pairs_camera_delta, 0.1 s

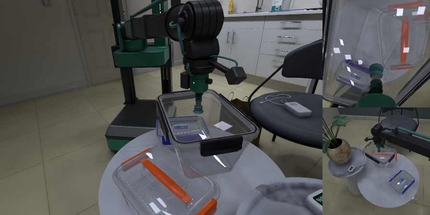R 87 8 435, 6 89 44, -69 36 -63, 0. Camera 491, -6 -89 -44

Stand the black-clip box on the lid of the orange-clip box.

position x=-29 y=+9 z=-11 rotation rx=-0.6 ry=-8.5 rz=-4.2
